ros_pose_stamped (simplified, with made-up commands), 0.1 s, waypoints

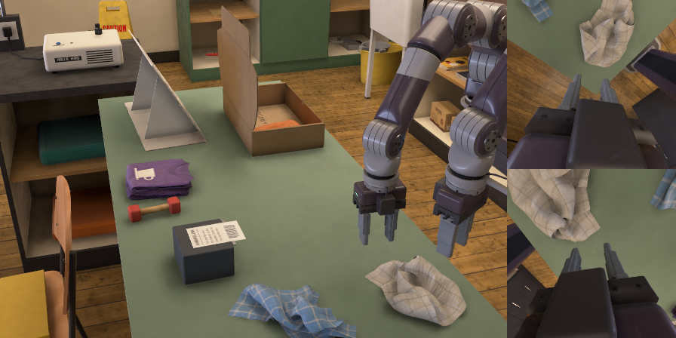R 459 61 94, -3 -1 -100, 100 -7 -3, 45. L 404 241 185, 0 -6 -100, -87 -49 3, 38. Base. Camera 971 1034 815, -22 -86 -47, -97 25 -1
right_pose: {position: {x: 0.4594, y: 0.0615, z: 0.0945}, orientation: {x: -0.732, y: -0.682, z: 0.015, w: 0.007}}
right_gripper: {position: 0.0450}
left_pose: {position: {x: 0.4039, y: 0.2413, z: 0.1847}, orientation: {x: 0.862, y: -0.507, z: 0.015, w: 0.026}}
left_gripper: {position: 0.0382}
base: {forward: 0.0000, left: 0.0000, turn_left: 0.000}

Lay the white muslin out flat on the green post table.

right_pose: {position: {x: 0.4652, y: 0.0714, z: 0.0877}, orientation: {x: -0.685, y: -0.728, z: 0.016, w: 0.006}}
right_gripper: {position: 0.0435}
left_pose: {position: {x: 0.4082, y: 0.2489, z: 0.1822}, orientation: {x: 0.826, y: -0.561, z: 0.028, w: 0.039}}
left_gripper: {position: 0.0375}
base: {forward: 0.0000, left: 0.0006, turn_left: 0.000}
